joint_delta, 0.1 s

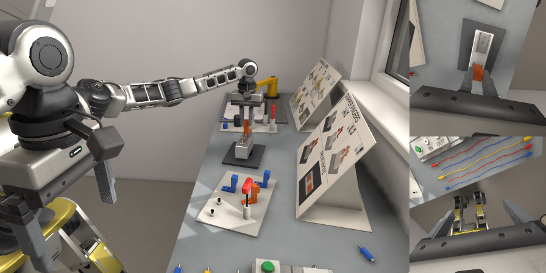R joints 119 47 -83 118 -58 104 -103, 320 -160 328, 0 0 -100, 0 -100 0, 110. L joints 51 68 -24 52 60 -104 -120, 393 644 141, 0 0 -100, -100 4 0, 20. Torso joints 355. Base. Camera 564 -375 577, -29 85 -43, 95 30 -4

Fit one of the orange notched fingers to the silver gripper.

L498500500500501501500520 B500500500
